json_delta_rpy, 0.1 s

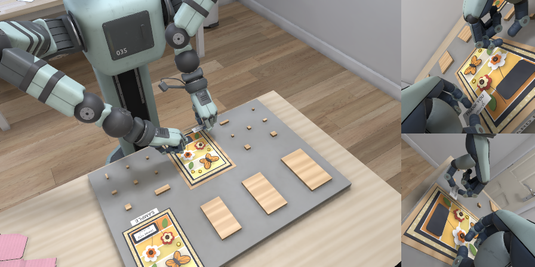R 470 -44 848, 2 14 -99, 31 94 14, 3, tips 15 28 90, 15 51 92, 5 36 61, -8 34 55. L 431 71 844, -1 0 -100, -100 0 1, 6, tips 15 -25 91, 15 -50 92, 6 -36 58, -8 -35 51. Base. Camera 1006 -243 1516, -61 32 -73, 51 86 -5

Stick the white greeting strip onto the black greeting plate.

{"right": {"position": {"x": -5.6, "y": -10.9, "z": -0.5}, "rotation": {"roll": 2.3, "pitch": -0.5, "yaw": 3.4}}, "left": {"position": {"x": -0.1, "y": -15.9, "z": -0.6}, "grip": 0.02}}
